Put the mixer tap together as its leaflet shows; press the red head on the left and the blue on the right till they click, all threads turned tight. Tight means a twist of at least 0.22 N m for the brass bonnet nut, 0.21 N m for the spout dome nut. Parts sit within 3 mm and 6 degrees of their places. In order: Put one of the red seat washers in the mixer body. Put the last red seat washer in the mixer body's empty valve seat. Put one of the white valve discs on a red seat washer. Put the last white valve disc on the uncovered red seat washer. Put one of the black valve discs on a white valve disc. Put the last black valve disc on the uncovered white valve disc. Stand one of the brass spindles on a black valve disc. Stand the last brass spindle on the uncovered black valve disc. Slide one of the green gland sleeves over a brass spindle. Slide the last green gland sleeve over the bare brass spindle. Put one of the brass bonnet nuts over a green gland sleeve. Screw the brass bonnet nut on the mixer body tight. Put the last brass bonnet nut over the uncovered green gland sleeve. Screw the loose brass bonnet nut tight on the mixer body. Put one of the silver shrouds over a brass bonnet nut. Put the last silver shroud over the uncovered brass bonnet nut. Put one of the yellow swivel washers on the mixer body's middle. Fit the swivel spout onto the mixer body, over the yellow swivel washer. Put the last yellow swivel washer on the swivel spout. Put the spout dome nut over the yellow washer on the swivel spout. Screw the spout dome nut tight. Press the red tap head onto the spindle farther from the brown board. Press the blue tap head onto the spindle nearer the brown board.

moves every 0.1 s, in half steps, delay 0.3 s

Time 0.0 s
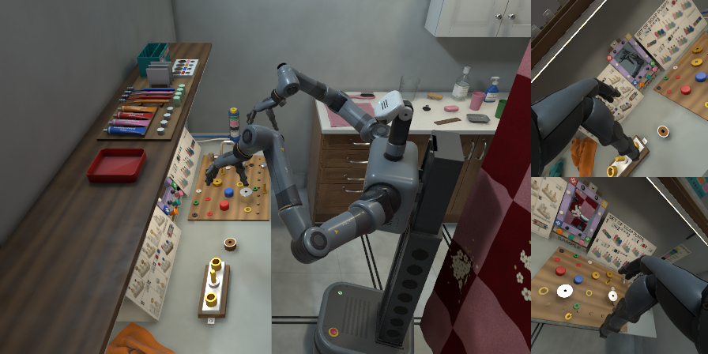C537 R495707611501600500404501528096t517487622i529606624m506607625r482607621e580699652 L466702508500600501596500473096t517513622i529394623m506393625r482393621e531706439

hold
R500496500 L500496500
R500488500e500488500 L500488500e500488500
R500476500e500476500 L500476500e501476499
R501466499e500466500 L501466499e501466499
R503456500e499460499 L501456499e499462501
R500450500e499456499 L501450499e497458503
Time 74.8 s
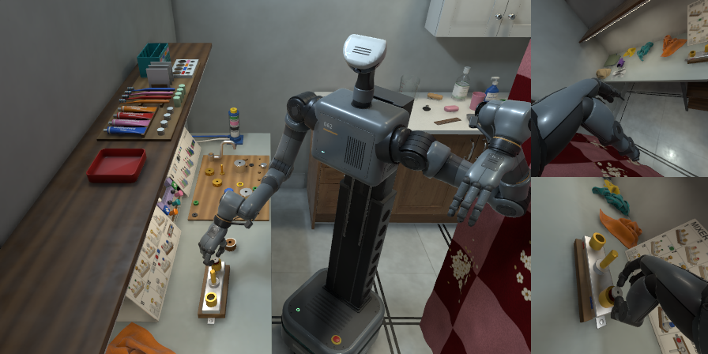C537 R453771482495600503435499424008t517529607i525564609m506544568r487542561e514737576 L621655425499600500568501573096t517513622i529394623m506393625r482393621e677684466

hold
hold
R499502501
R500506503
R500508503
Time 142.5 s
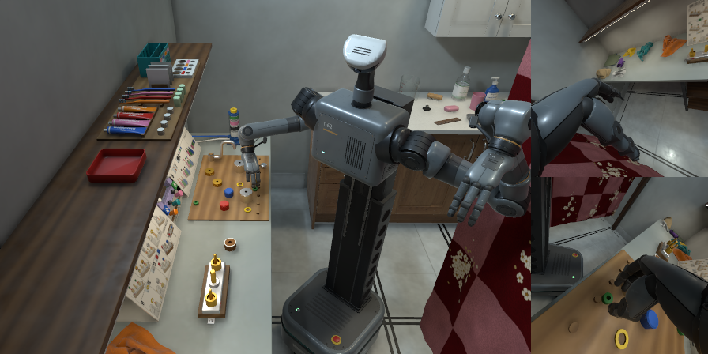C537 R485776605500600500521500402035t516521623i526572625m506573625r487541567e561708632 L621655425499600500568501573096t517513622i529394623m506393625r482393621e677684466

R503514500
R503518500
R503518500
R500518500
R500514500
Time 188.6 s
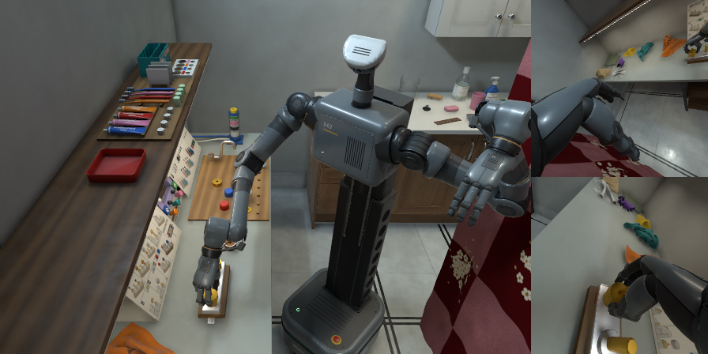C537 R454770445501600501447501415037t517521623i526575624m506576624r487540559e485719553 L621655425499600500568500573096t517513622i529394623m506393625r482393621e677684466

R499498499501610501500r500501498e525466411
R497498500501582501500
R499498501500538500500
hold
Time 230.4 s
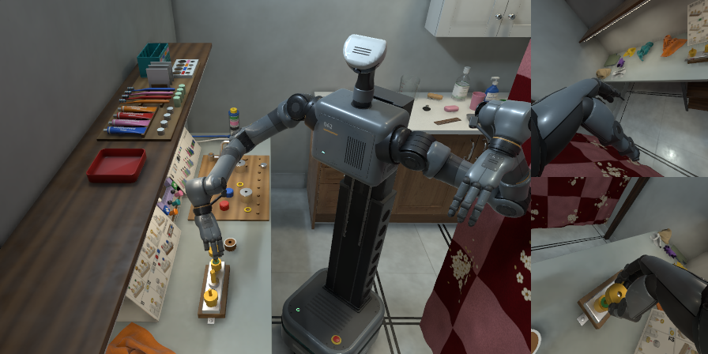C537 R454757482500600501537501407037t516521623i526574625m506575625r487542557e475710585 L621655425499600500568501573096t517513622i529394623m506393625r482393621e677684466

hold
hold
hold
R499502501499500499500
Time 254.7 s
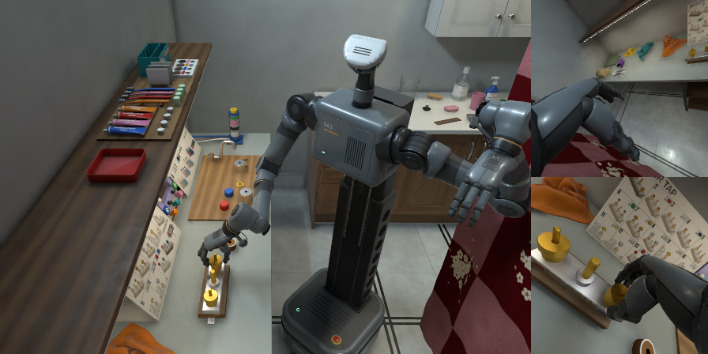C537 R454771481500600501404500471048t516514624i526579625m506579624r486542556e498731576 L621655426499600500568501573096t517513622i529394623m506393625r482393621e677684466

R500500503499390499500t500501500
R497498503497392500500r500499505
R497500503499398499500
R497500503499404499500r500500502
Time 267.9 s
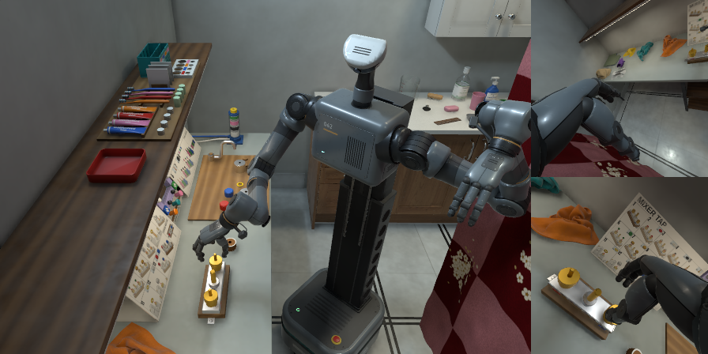C537 R454751469500600500401500484056t517510624i527583625m506583624r487540567e493726560 L621655425499600500568501573096t517513622i529394623m506393625r482393621e677684466

R500494466499464499500e479484501
R498494466499464501500
R499498467499464501500
R499502467500464500500
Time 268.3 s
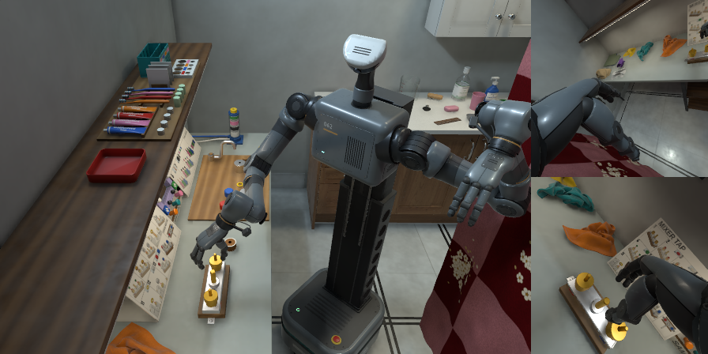C537 R454749461500600500411500454056t517510624i527583625m506583624r487540567e489723559 L621655425499600500568501573096t517513622i529394623m506393625r482393621e677684466

R500504466500462500500
R500508466499462499500
R500514466499464499500
R499524467500466500500
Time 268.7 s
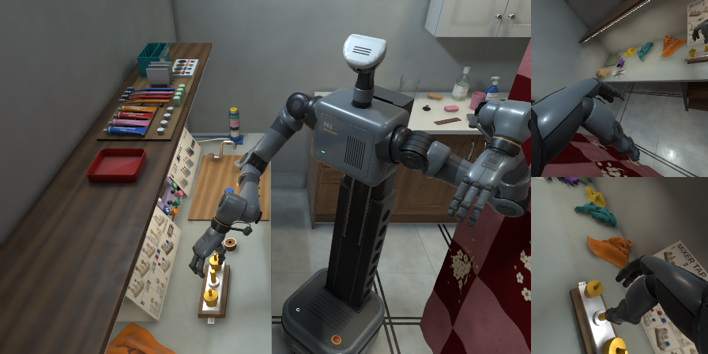C537 R454749454500600501425500434056t517510624i527583625m506583624r487540567e486720558 L621655425499600500568501573096t517513622i529394623m506393625r482393621e677684466

R499536470499468501500
R500546475497472500500
R502544484499482499500
R500536494
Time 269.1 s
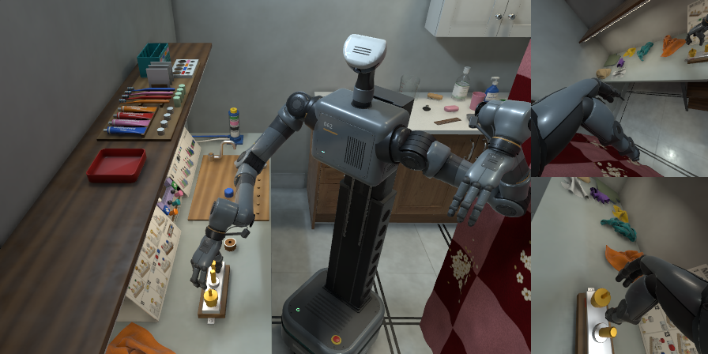C537 R454754447500600501445500416056t517510624i527583625m506583624r487540567e483717556 L621655425499600500568501573096t517513622i529394623m506393625r482393621e677684466

R500520500
hold
R500500500
hold
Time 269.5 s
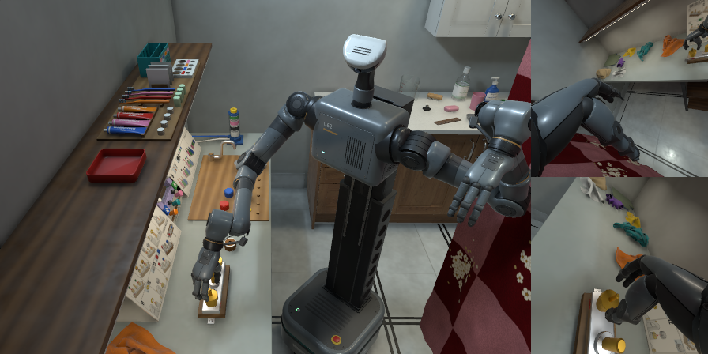C537 R454762444500600500455500411056t517510624i527583625m506583624r487540567e484717554 L621655425499600500568501573096t517513622i529394623m506393625r482393621e677684466

hold
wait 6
R499508501
R499514501
R499522501
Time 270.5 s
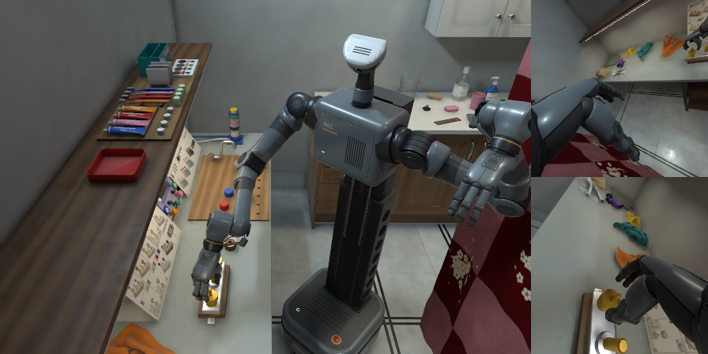C537 R454762444500600500455500411056t517510624i527583625m506583624r487540567e484717554 L621655425499600500568501573096t517513622i529394623m506393625r482393621e677684466

R500528500
R500528500
R500524500
R499518501
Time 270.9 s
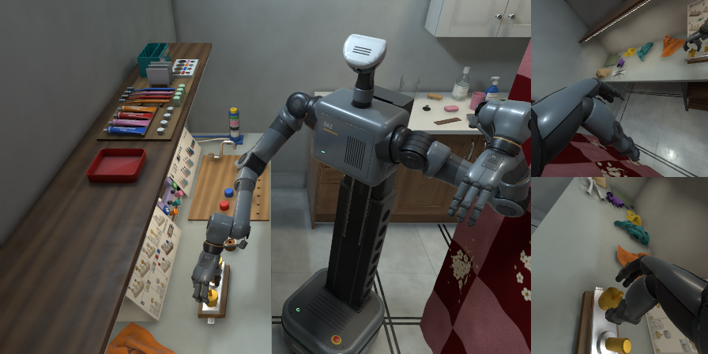C537 R454767444500600500455500411056t517510624i527583625m506583624r487540567e485718554 L621655425499600500568501573096t517513622i529394623m506393625r482393621e677684466

R501510501t500502500i500497500m500497500
R501504501t500505500i500495500m500495500
R500502500i500495500
Rt500504500i500495500m500495500
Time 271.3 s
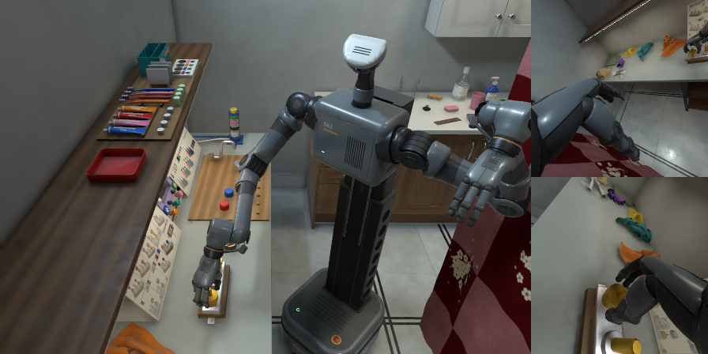C537 R454771444500600500455500411055t517511624i527583625m506583624r487540567e486719553 L621655425499600500568501573096t517513622i529394623m506393625r482393621e677684466

Rt500504500i500495500m500495500
Rt500504500i500495500m500495500
Rt500504500i500495500m500495500
R500500500500504500500t499500500i500499500m500499500
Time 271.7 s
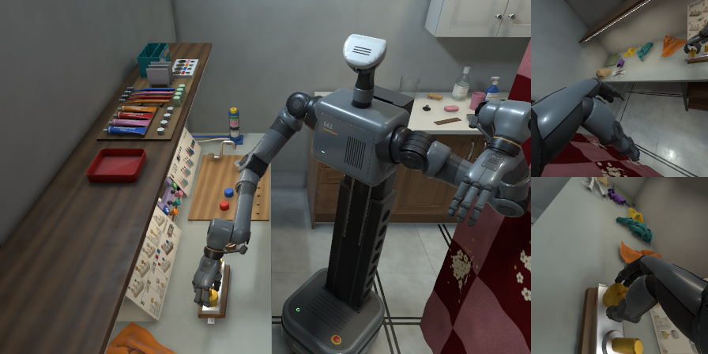C537 R454771444500600500455500411044t517516624i526576625m506576624r487540567e486719553 L621655425499600500568501573096t517513622i529394623m506393625r482393621e677684466

R500500500500530500500t501513498i500494499m500494498r500500499
R501500501500554500500t502527493i499488497m500488496r500500497
R501500501501542501500t504536488i499483495m500483494
Rt505534489i499484496r500500497
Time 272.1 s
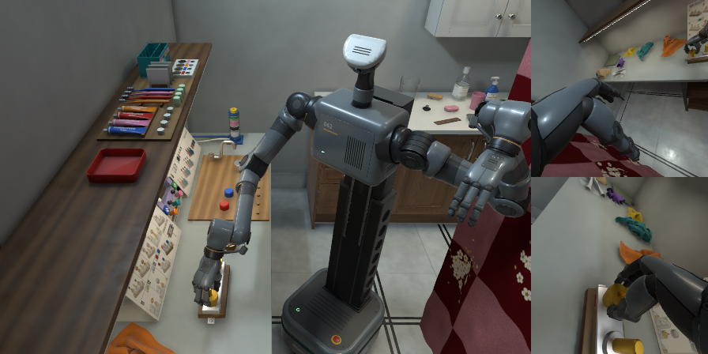C537 R454771444501600500447500415040t516517624i526574625m506574625r487540566e488720552 L620655425499600500568501573096t517513622i529394623m506393625r482393621e677684466

Rt507535489i499482496m500480494r500500497
Rt508534489m500480493r500500497
R497498503500506500500r500500497
R497500503500532500500t508535488r500500497e512502486
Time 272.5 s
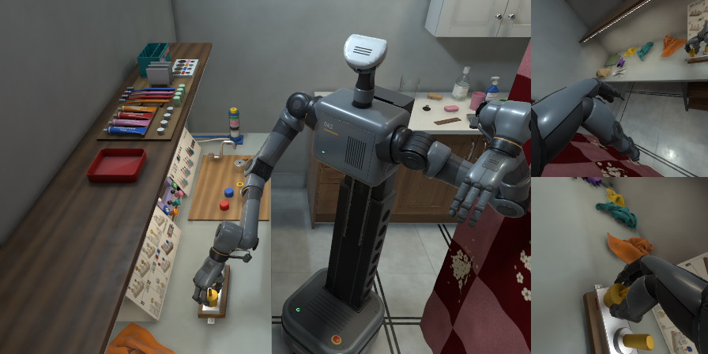C537 R454771444500600500433500426036t513521623i526572624m506575624r487540563e491722550 L621655425499600500568501573096t517513622i529394623m506393625r482393621e677684466

R499500501500556500500
R497500503500544500500t510535488m500480493r500501498
R496500504500520500500
R494500508
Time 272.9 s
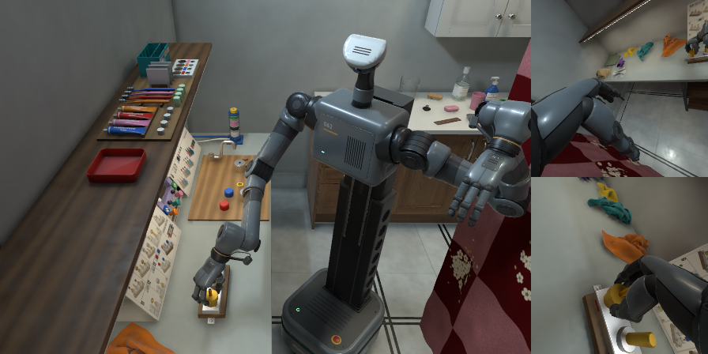C537 R455771443500600500419500441036t512520623i526571625m506574624r487540559e494722547 L621655425499600500568501573096t517513622i529394623m506393625r482393621e677684466

Rt513536488r500501499
Rt510527493i499487497m500484495
R497500506t503510499i500495499m500495499
Rt499500500i500500499m500501500r500499501
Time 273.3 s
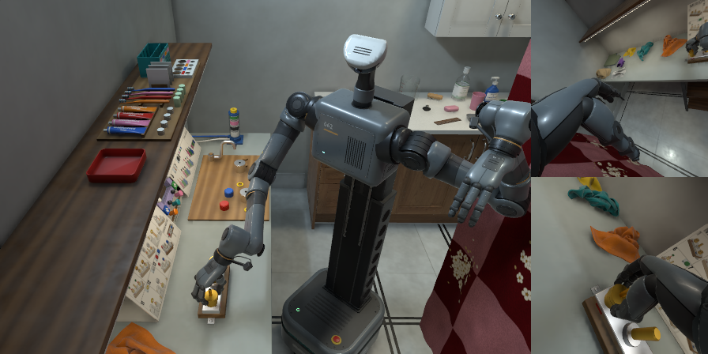C537 R455771443500600499415500447036t512520623i526571625m506575625r487541558e495722546 L621655425499600500568501573096t517513622i529394623m506393625r482393621e677684466

Rt499499500i500501500m500501500
Rt500499500i500501500m500502500
Rt500498499i500501500m500502500
Rt501494499i500504500m500506500r500500501
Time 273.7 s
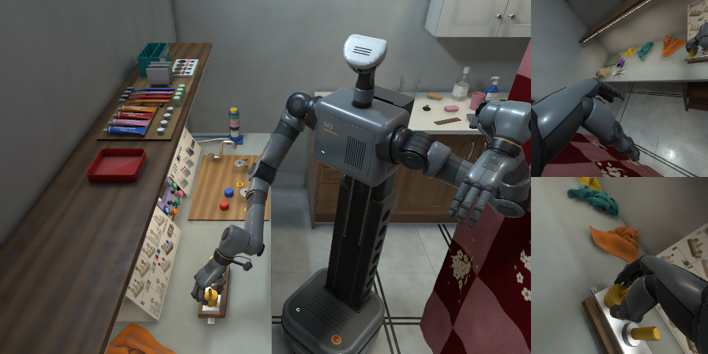C537 R454771444500600500415500448040t512518623i526574624m506576625r487541558e495722546 L621655425499600500568501573096t517513622i529394623m506393625r482393621e677684466

R500500500t503490500i501510500m500509500r500500505
R501500499t504493501m500506500r500499506 L503500500
Rt503497501i500504500m500502500r500499506
Rt502501500m500499500r500500504
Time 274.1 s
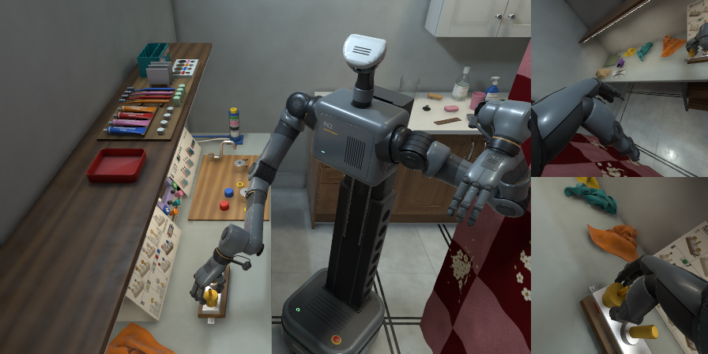C537 R454771444500600500414500448048t512514623i526577625m506580625r487541559e495722546 L620655425499600500568501573096t517513622i529394623m506393625r482393621e677684466

hold
Rt501501500
R499498501r500500501 L499500501
R499496501t501497500i500502500m500502500
R499484501t500495500i500505500m500505500
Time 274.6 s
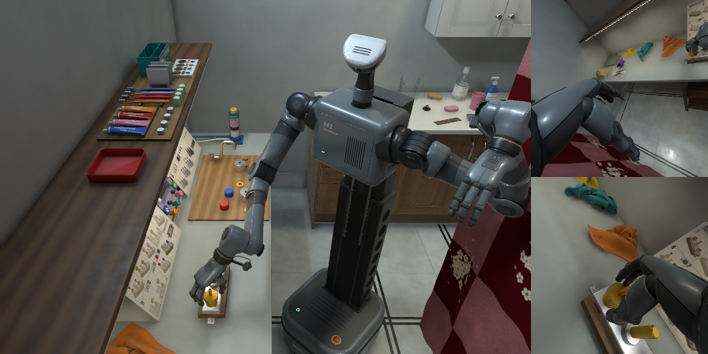C537 R454771444500600500414500448056t516510623i527583625m506584625r487540566e495722546 L621655425499600500568501573096t517513622i529394623m506393625r482393621e677684466

R499466501t500495500
R499442504
R497426514
R488434545500496500500
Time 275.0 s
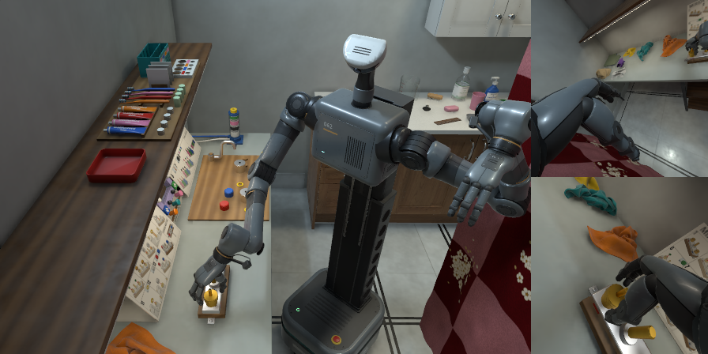C537 R454767444500600500414500448064t517506623i527587625m506587625r487540567e494722546 L621655425499600500568501573096t517513622i529394623m506393625r482393621e677684466

R479456579500494500500e476510570
R475474597500494500500e480514589
R473484604501494499500e487514593 L497498503
R477492606501494499500e496510596
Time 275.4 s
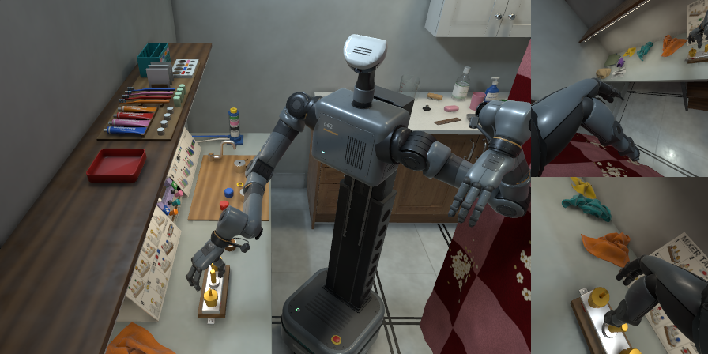C537 R452754453500600499416499446066t517505624i527588625m506588625r487540567e491723554 L621655425499600500568500573096t517513622i529394623m506393625r482393621e677684466

R479496604501494499500
R482498604501494501500
R484500604501494501500
R486502606501494499500
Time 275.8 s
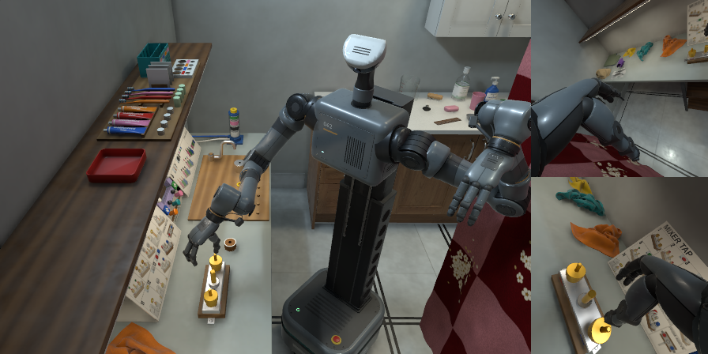C537 R447752473500600499418500443066t517505624i527588625m506588625r487540567e489725570 L620655425499600500568501573096t517513622i529394623m506393625r482393621e677684466

R489502606501494499500
R491504606500494500500
R493506605500494500500
R496506605501494499500
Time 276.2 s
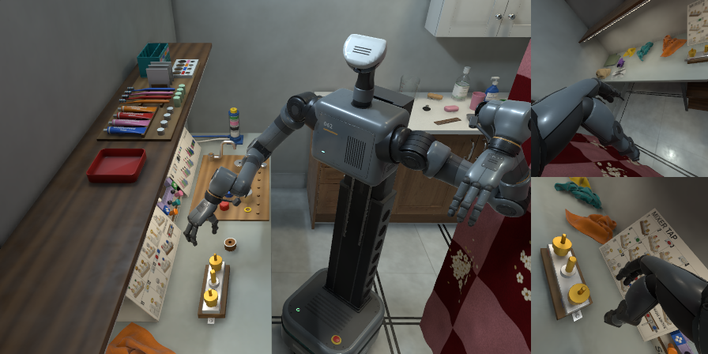C537 R443752498500600500421500439066t517505624i527588625m506588625r487540567e493724596 L620655425499600500568501573096t517513622i529394623m506393625r482393621e677684466

R497506606501494499500
R499508605501494501500
R501508605501494501500
R504508605500494500500
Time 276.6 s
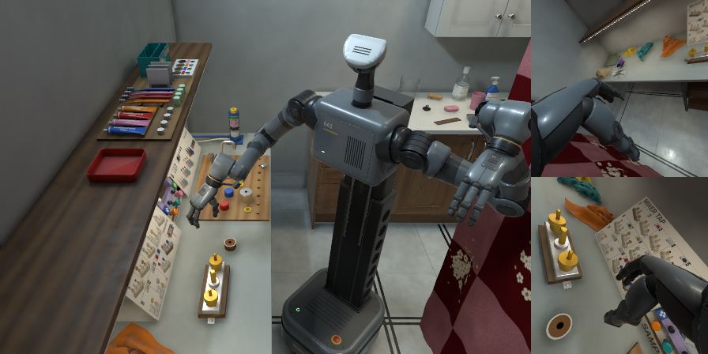C537 R442753521500600500424500435066t517505624i527588625m506588625r487540567e502718617 L621655425499600500568501573096t517513622i529394623m506393625r482393621e677684466

R507510605501494499500
R510510605501494499500
R510510605500494500500
R511510603500494500500
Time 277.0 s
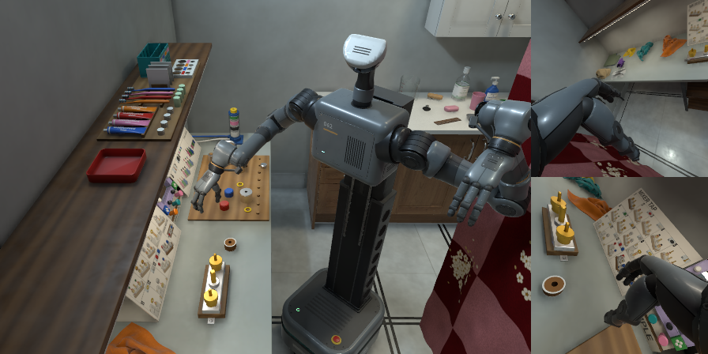C537 R443755544500600500427500431066t517505624i527588625m506588625r487540567e514708633 L621655425499600500568501573096t517513622i529394623m506393625r482393621e677684466

R514512603
R516512605501496499500
R517512603503494500500e563466519
R518512602501494501500e574498501
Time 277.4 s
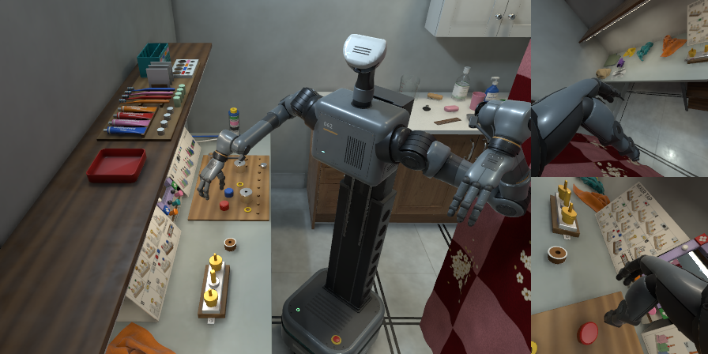C537 R445757567500600499430499429066t517505624i527588625m506588625r487540567e528696643 L621655425499600500568501573096t517513622i529394623m506393625r482393621e677684466

R520512604500494500500e577522487
R523512604501494499500e571534476
R524514602501494499500e561542468
R526516601501494499500e550546462 L500500500
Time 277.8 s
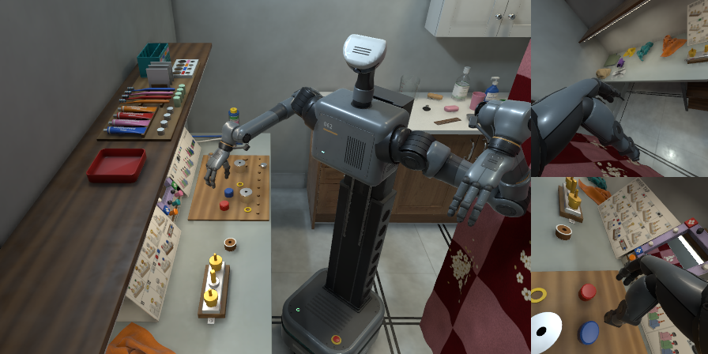C537 R449759589499600499433499426066t517505624i527588625m506588625r487540567e544694645 L621655425499600500568501573096t517513622i529394623m506393625r482393621e677684466

R526516601501494499500e540550458
R526516601501494499500e527550457
R528518601501494499500e515546461
R530520599501494499500e507522482
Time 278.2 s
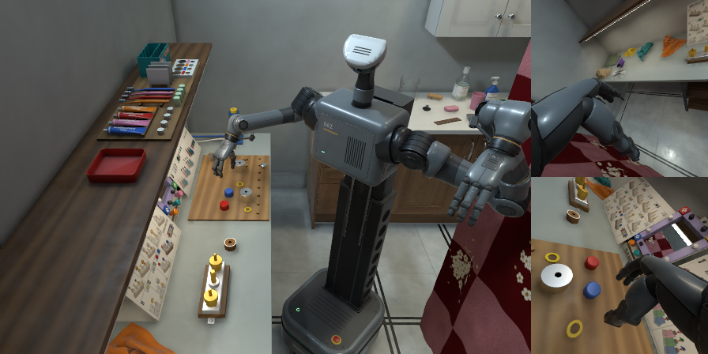C537 R454762612500600500436499423066t517505624i527588625m506588625r487540567e555704637 L621655425499600500568501573096t517513622i529394623m506393625r482393621e677684466

R530520597
R527518585501496499500
R523520572500496500500
R515518550
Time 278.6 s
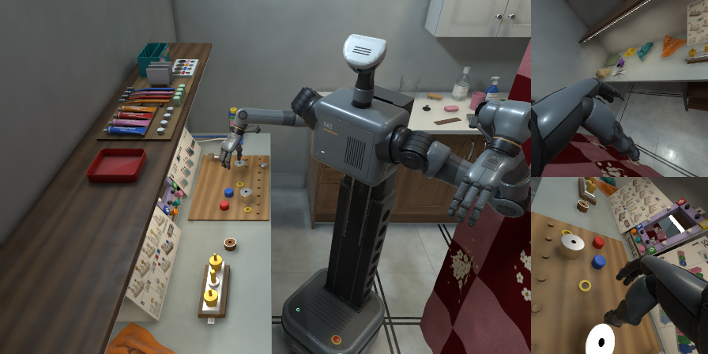C537 R460766630500600499439499421066t517505624i527588625m506588625r487540567e557709632 L621655425499600500568501573096t517513622i529394623m506393625r482393621e677684466

R509516530503498500500
R504508513
hold
R500500500
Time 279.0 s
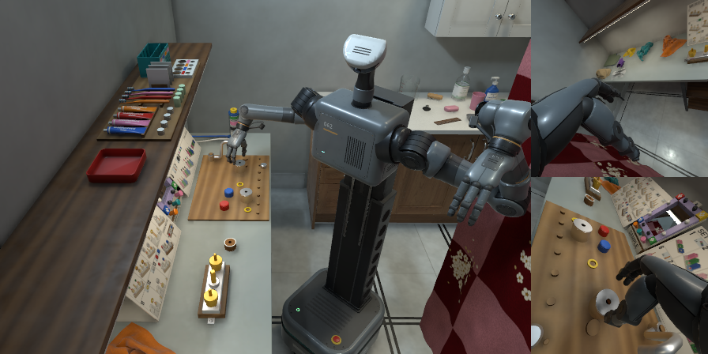C537 R464770645500600500441499419066t517505623i527588625m506588625r487540567e556708634 L621655426499600500568501573096t517513622i529394623m506393625r482393621e677684466

hold
hold
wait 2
R501506499
R504512499
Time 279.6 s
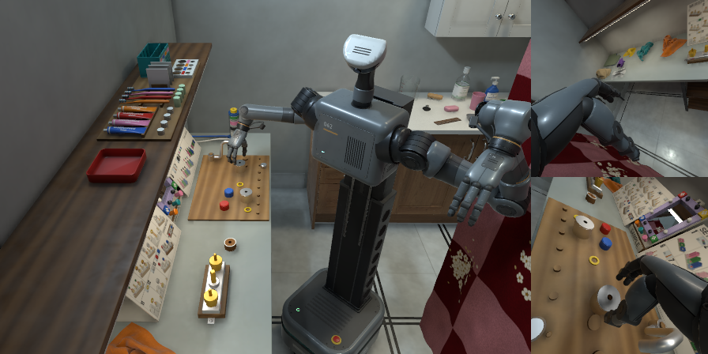C537 R464770645500600500441500419066t517505624i527588625m506588625r487540567e556708634 L621655425499600500568501573096t517513622i529394623m506393625r482393621e677684466

R506520500
R504526501t500504500i500498500m500497500
R501528499t500506500i500496500m500495500
R500524497i500496500m500495500
R500516500t500501500i500501500m500499500
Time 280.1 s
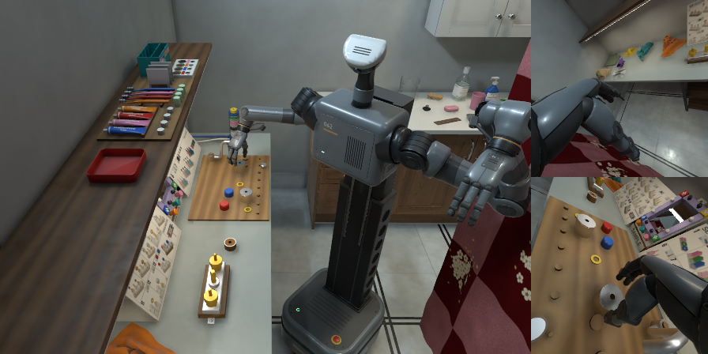C537 R465773645500600500441500419066t517505624i527588625m506588625r487540567e556709633 L621655425499600500568501573096t517513622i529394623m506393625r482393621e677684466

R501510501t500507500i500497500m500497499r500500499
Rt500501500i500498500m500499500r500501500
R500502500t500507500i500496500m500496500r500500499
Rt501514499i499493500m500492499r500500497
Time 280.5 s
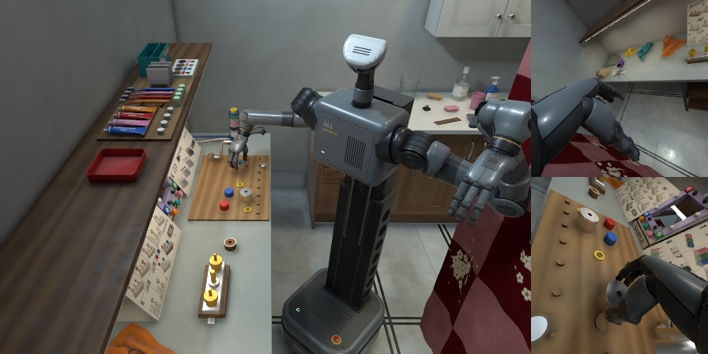C537 R465778645500600500441500419058t517510624i527586625m506584625r487540567e555710632 L621655425499600500568501573096t517513622i529394623m506393625r482393621e677684466

Rt502524496i499488499m500487497
Rt502525495i499487499m500487497r500500497
Rt502526494i499486498m500485497r500500497
Ri499486498
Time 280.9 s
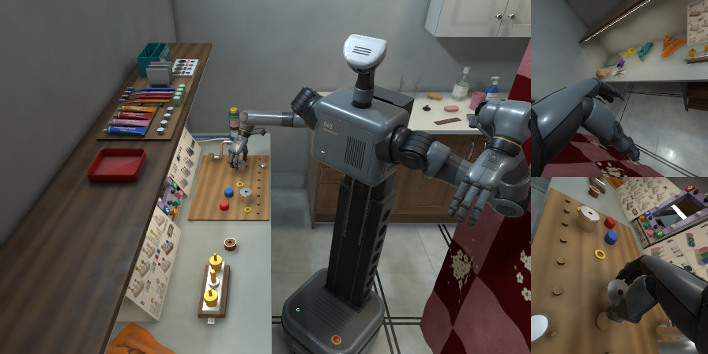C537 R465778645500600500441500419050t517515624i527582625m506581625r487540565e555710632 L621655425499600500568501573096t517513622i529394623m506393625r482393621e677684466

Rr500500497
Rr500500497
hold
R497498497r500501498
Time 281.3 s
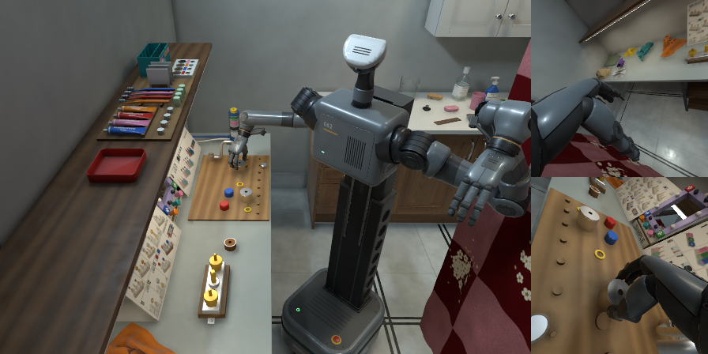C537 R465778645500600500441500419047t517517624i527581625m506580625r487540561e555710632 L621655425499600500568501573096t517513622i529394623m506393625r482393621e677684466

R497496494
R499488496
R499482496r500501499
R490476479
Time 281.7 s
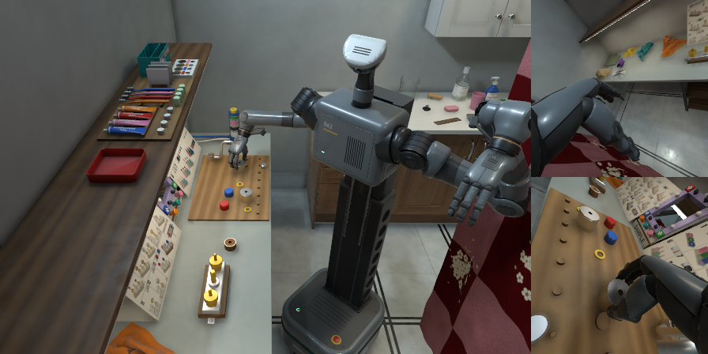C537 R465778645500600500441500419047t517517624i527581625m506580625r487541558e555710632 L621655425499600500568501573096t517513622i529394623m506393625r482393621e677684466

R481474457
R474472433
R473472415
R472474402
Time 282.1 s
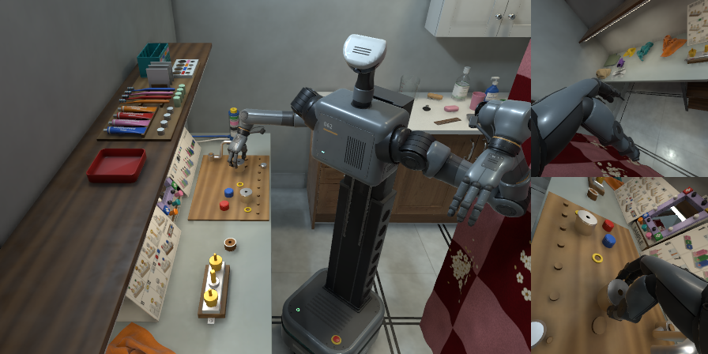C537 R464774641500600500441500419047t517517624i527581625m506580625r487542557e556710632 L621655426499600500568501573096t517513622i529394623m506393625r482393621e677684466

R475474396497498500500
R479474395
R482474395
R483476394500498500500
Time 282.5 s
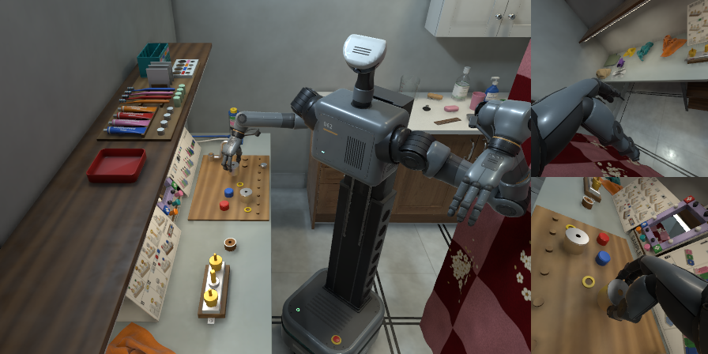C537 R458769625500600501441501419047t517517624i527581625m506580625r487542557e556711631 L621655425499600500568501573096t517513622i529394623m506393625r482393621e677684466

R484476395
R486476394
R489476394e473526481
R490476392499498501500e469530477
